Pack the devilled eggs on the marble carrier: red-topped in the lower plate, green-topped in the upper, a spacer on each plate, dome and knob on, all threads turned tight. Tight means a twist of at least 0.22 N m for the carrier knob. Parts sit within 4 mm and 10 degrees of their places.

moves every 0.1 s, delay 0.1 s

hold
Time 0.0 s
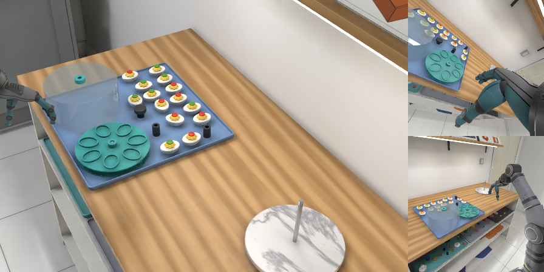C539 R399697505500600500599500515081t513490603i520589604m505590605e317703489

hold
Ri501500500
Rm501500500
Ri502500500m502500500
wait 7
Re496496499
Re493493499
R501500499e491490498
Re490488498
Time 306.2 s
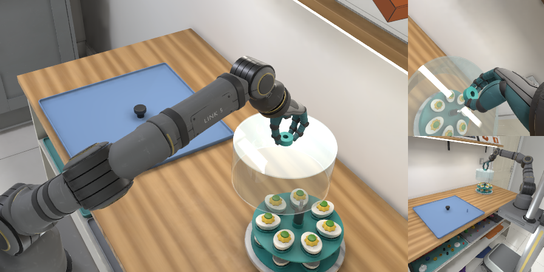C539 R544680469500600501586500550023t513521604i520557605m505556605e460647407

R526512477500508500500
R514510487
hold
R502500498
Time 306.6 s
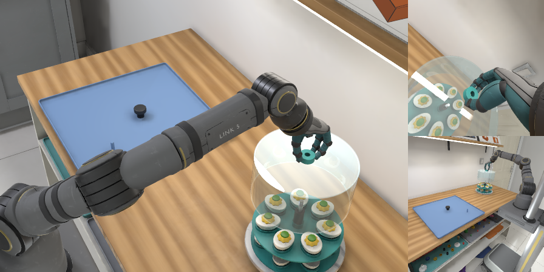C539 R552684461499600501590500543023t513521604i520557605m505556605e463651408

hold
hold
hold
hold
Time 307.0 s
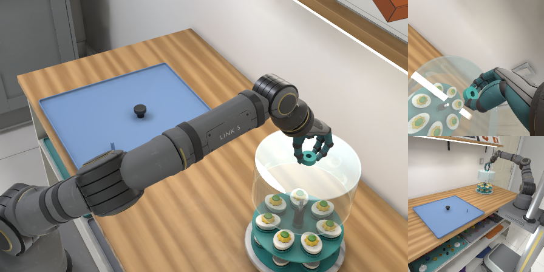C539 R553684461500600501590500543023t513521604i520557605m505556605e464651408

hold
R499499501t501524492m500489495
R498499501
hold
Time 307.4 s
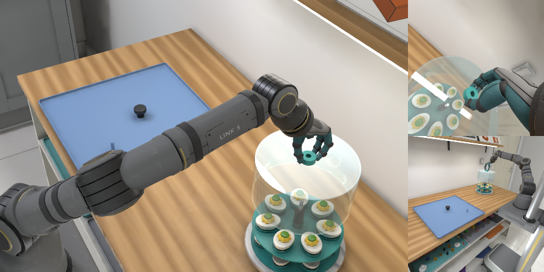C539 R552684461500600501590500543023t512521604i520557605m505556605e464651408

hold
hold
R500505499499501499500
R501512499
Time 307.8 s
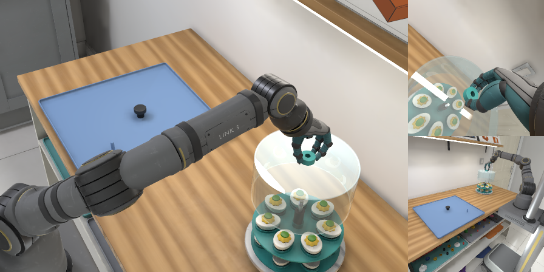C539 R552684461500600501590500543023t512521604i520557605m506556605e463651408

R501518499498500499500
R501521499499500499500
R500522500
R499522500t504524492i498487496
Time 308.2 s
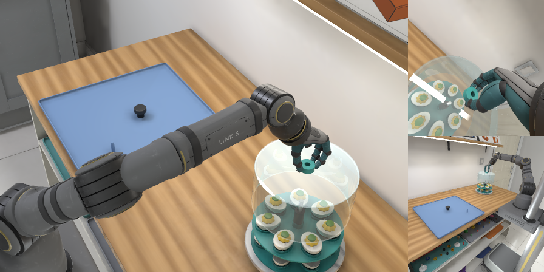C539 R553691461501600499591499542023t512521604i520557605m506556605e463651407

R499522500
R500523499
R500523500e503506495
R500523500e504507495
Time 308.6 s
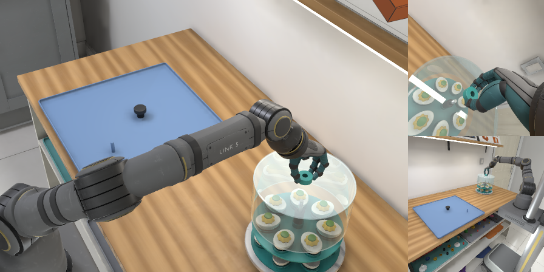C539 R553699461501600499591499542023t513521604i520557605m506556605e463652405

R500522500
R499522500
R499519500
R499515500
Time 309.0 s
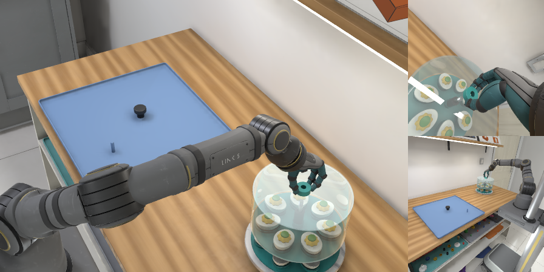C539 R552707461501600499591499542023t513521604i520557605m506556605e464654404

R500509500
hold
hold
hold
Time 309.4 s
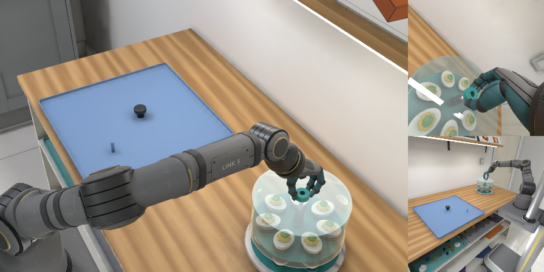C539 R552710461501600499591499542023t513521604i520557605m506556605e465655403

hold
hold
R500500499
R500502499
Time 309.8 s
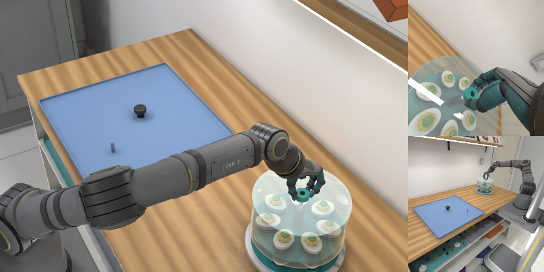C539 R552710461501600499591499542023t513521604i520557605m506556605e465655403

R500504499
R500505500
R500505500
R500504500
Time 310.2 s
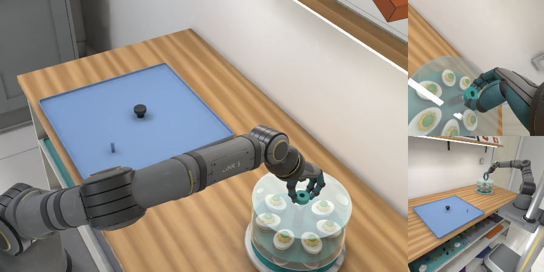C539 R553712460501600499591499542023t513521604i520557605m506556605e465655403

R500504500
R500504500
R500505500
R500504500
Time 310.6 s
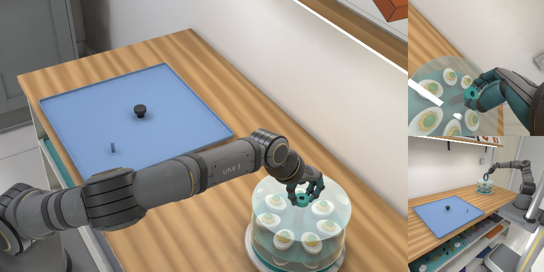C539 R553714460501600499591499542023t513521604i520557605m506556605e465656403

R500503500
hold
hold
hold
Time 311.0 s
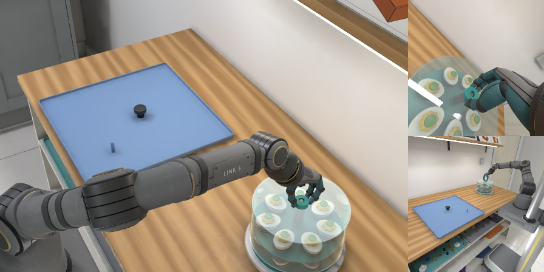C539 R553716460501600499591499542023t513521604i520557605m506556605e466656403

R500503500
R500507500
R499510500
R499509500
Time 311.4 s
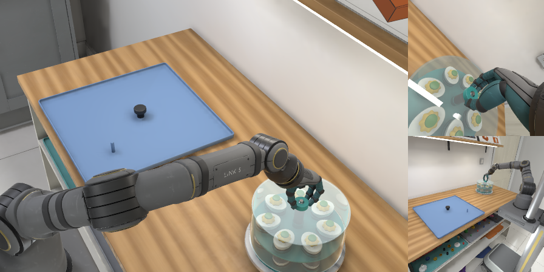C539 R553717460501600499591499542023t513521604i520557605m506556605e466656403

hold
R500502500
hold
hold
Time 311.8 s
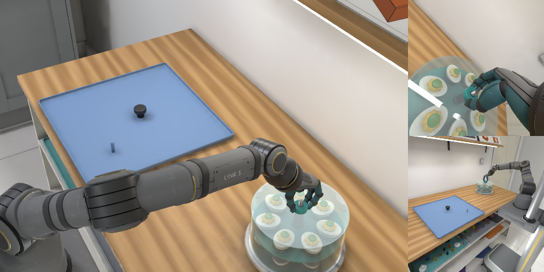C539 R553720461501600499591499542023t513521604i520557605m506556605e466657403

hold
R500499499500499500500t502518495i498490498m499491497
Rt501506499i499497499m500497499
Rt500499500i500501500m500501500
Rt500499500
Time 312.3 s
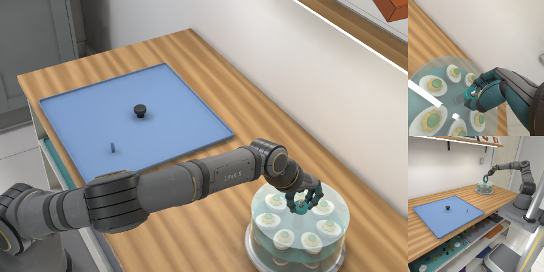C539 R553720460501600499590499543025t513520605i520558606m505557605e466657403

R500494500t500499500i500502500m500502500
R499487500t500498500i500502500m500502500
R498478502t500495500i500505500m500506500e497496499
R496471505500499501500t500491500i500509500m500510500
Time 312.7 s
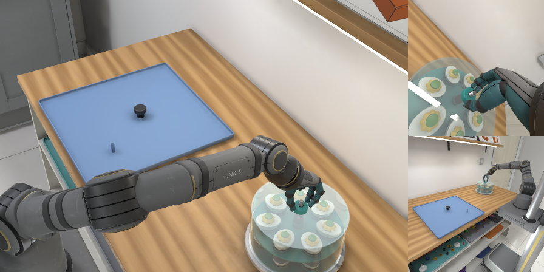C539 R552717460501600499590499543029t513518605i520560606m505559606e466657403

R487470517500496501500
R477473529500492500500
R467481540500489500500
R461488546500488500500e493488508
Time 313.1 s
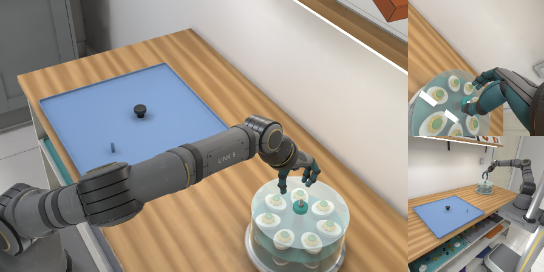C539 R547708467501600499588499548046t513510605i520568606m505569606e464654404

R458494550500489501500e495489510
R457498552500489501500e496490513
R457501552500490501500e498491516
R457503551501490500500
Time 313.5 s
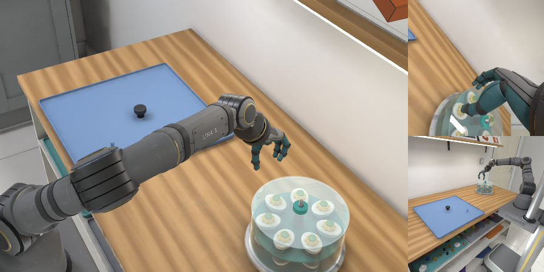C539 R533706483501600499581500559047t513510605i520569606m505569606e462649407

R457505551501490500500
R457507551500490501500
R457508551500490501500e503497524
R457508551500490501500e504500526
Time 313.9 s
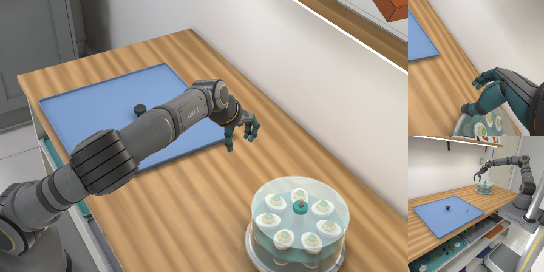C539 R519708501501600499573500568047t513510605i520569606m505569606e461646414

R457509551501490500500e504501527
R458510551501490500500e504502530
R458511550501490500500e504504532
R458512550500491501500e503506535
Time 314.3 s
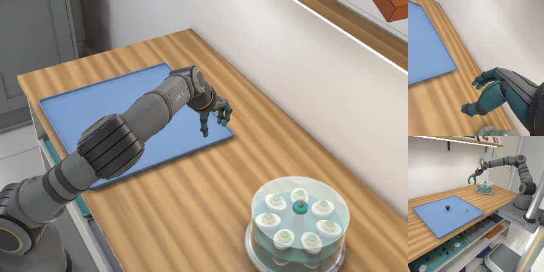C539 R504711519501600500565500576047t513510605i520569606m505569606e463646424

R458512550500491501500e503509537
R458513550500490500500e502511538
R458514550501490500500e501513539
R458514550501490500500e499515540
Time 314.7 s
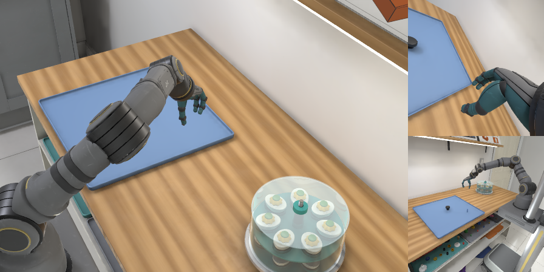C539 R490715536500600499556501583047t513510605i520569606m505569606e464649436

R458515550501491500500e498518542
R458516549500491500500
R459517549500490500500
R459519549501490500500
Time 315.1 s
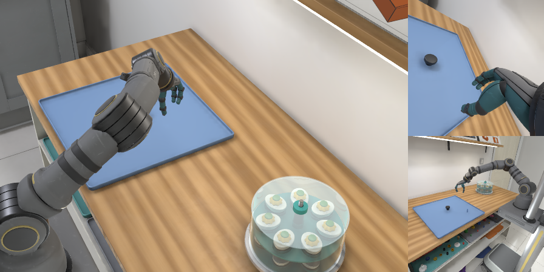C539 R475721553500600499547501589047t513510605i520569606m505569606e463655450

R459520548501490500500
R460522547501489500500
R463523544501489500500e483535540
R467525540501490500500
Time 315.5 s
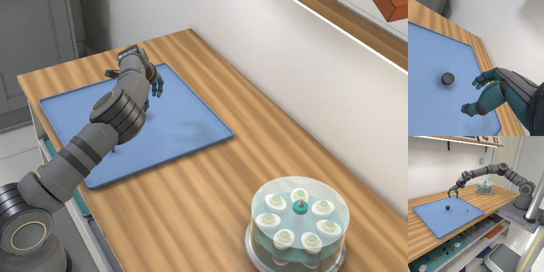C539 R461728570500600499535501594047t513510605i520569606m505569606e458664465

R474525530501492500500
R483523521501494500500
R491515511501496500500
hold
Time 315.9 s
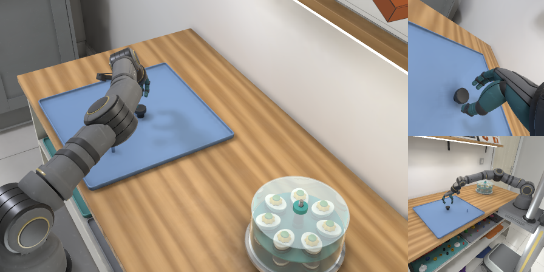C539 R453736580500600499526501596047t513510605i520569606m505569606e452675476

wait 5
R501499499
hold
hold
R501504499
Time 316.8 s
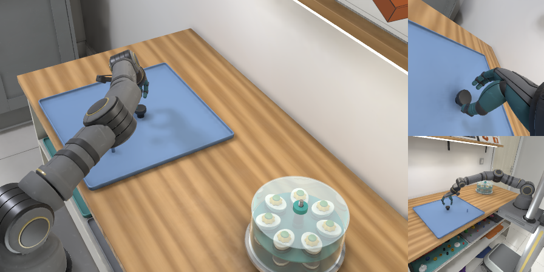C539 R452737581500600500525500597047t513510605i520569606m505569606e452676477

R501509499
R501513499
R501514499
R501513499
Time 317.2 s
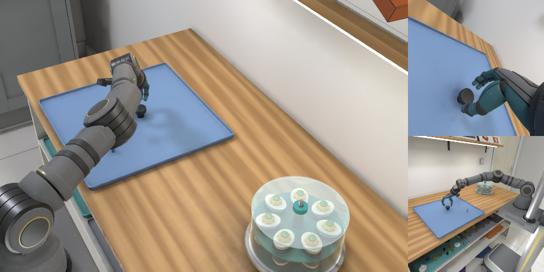C539 R452741580500600500525500597047t513510605i520569606m505569606e452677477

R500512499
R500508499
hold
hold
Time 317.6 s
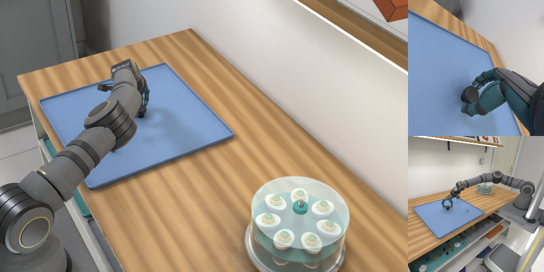C539 R452744580500600500525500597047t513510605i520569606m505569606e452679478

hold
Rt500504500i500497500m500497500
R501499499t500506500i500495500m500495500
Rt500506500i500495500m500495500
Rt500505500i500495500m500494500
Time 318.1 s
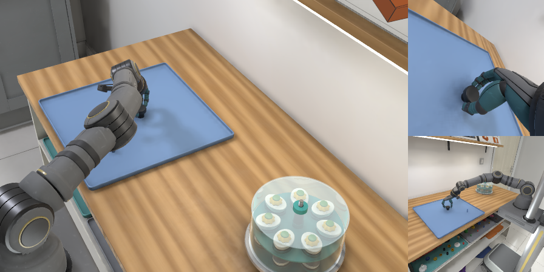C539 R452745580500600500525500597039t513513605i520565606m505565606e452679478

Rt500504500i500494500m500494500
Rt500505500i500494500m500494500
Rt500503499i500498499m500498499
Rt500510498i499497499m500497498
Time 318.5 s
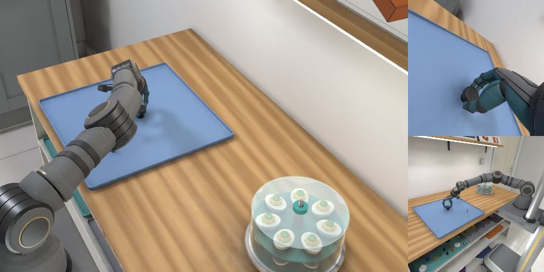C539 R452744580500600500525500597032t513516605i520560606m505560606e452679478

Rt501516496i499494498m500494497
Rt501517496i499492499m500493498
Rt502517496i499491498m500492498
R500494499
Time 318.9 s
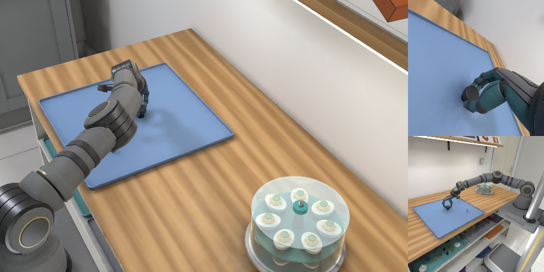C539 R452745580500600500525500597030t513518604i520561605m506561605e452679478

R501487499
R503477496
R506469492
R515463481e516478480
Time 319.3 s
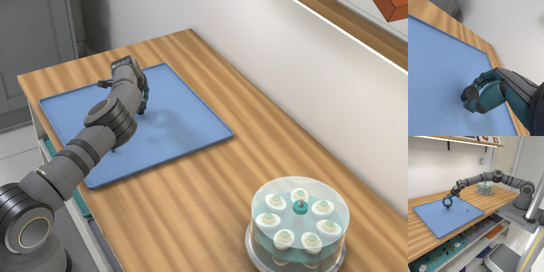C539 R453740580500600500525500597030t513518604i520560605m506560605e452677477

R524462471500499500500
R533464461
R537468455499498500500
R539472452
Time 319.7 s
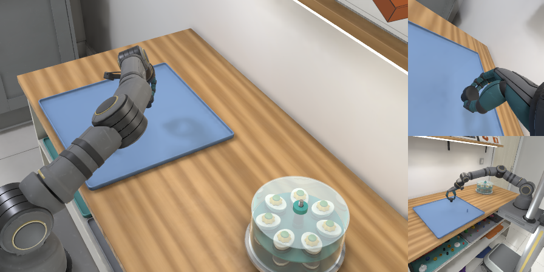C539 R461728570500600500524500597030t513518604i520560605m506560605e458669468

R540475451499498500500e523483452
R541478450
R542479450500498500500
R542481449
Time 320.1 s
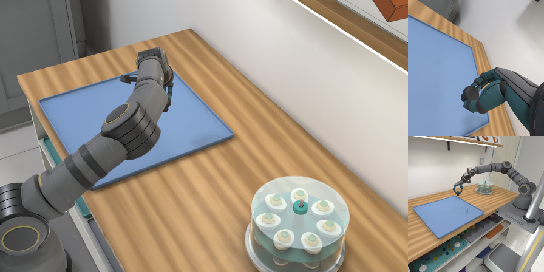C539 R474719554501600500523500597030t513518604i520560605m506560605e466662452

R542482449500498501500e513497452
R542483449e512501454
R542484449e510504456
R542484449499499500500e507505458
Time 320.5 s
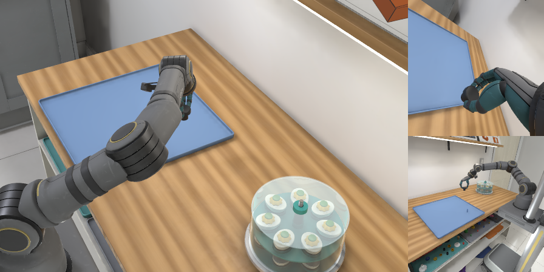C539 R488713537500600500521500598030t513518604i520560605m506560605e471660436

R542485449499498500500
R542486449
R543487449
R543488449500499500500
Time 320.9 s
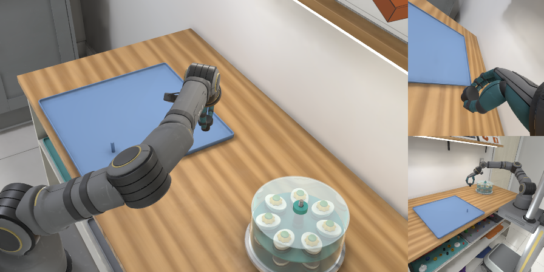C539 R503708520500600500519500598030t513518604i520560605m506560605e473661422

R542489449500498500500e502513473
R542490449e502515476
R542490449
R543491449500499500500
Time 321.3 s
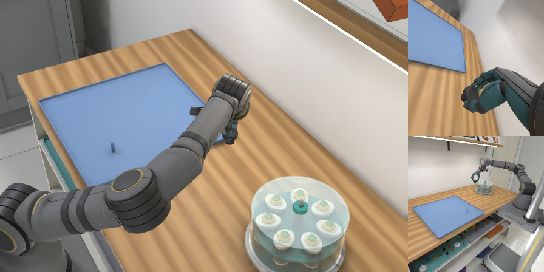C539 R517705503500600500517500599030t513518604i520560605m506560605e473665412

R543492449499498500500
R543493449
R542495449499498500500
R542496449e506511504
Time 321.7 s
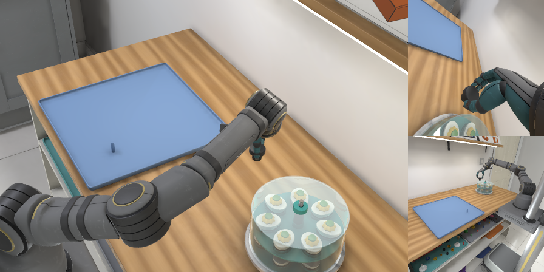C539 R532702486500600500515500599030t513518604i520560605m506560605e474669408

R542498449500498500500e507513510
R540502452e509513517
R537506456
R528510466499499500500
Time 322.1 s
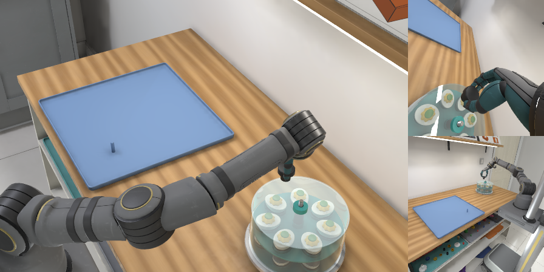C539 R546702469500600500513500599030t513518604i520560605m506560605e476673410

R520513476
R511511487
R505506494
hold
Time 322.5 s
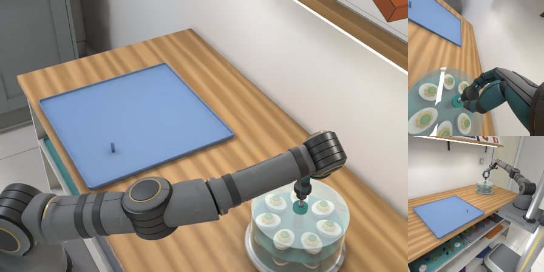C539 R552706461500600500512500599030t513518604i520560605m506560605e478676417

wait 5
R500500501
hold
hold
hold
hold
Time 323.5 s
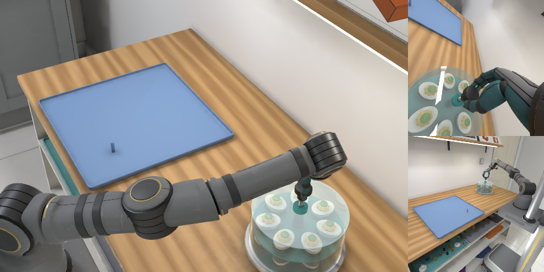C539 R553706461500600499513501599030t513518604i520560605m506560605e478676418

R500501500500499501500
R499503500
R499505500501499501500
R499506500
R500506500
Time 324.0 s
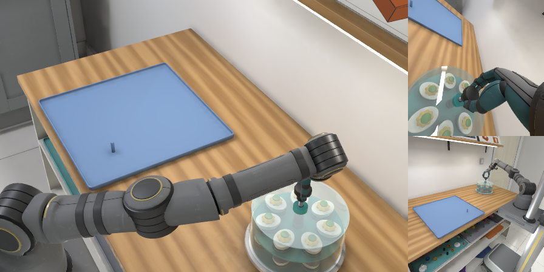C539 R553707461499600500512500599030t513518604i520560605m506560605e478677418

R500506500
R500506500
R500506500
R500505500
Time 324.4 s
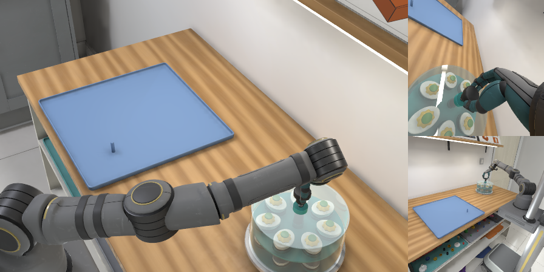C539 R553709461499600500512500599030t513518604i520560605m506560605e478678417

R500505500
hold
hold
R500499500
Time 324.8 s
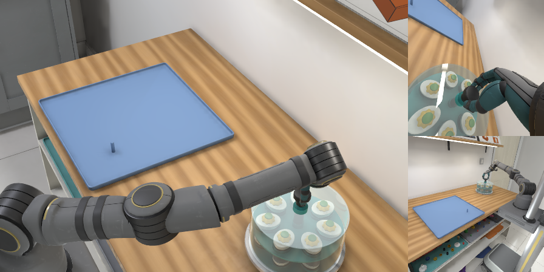C539 R553711461499600500512500599030t513518604i520560605m506560605e478678416

hold
hold
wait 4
R499500500499500499500
hold
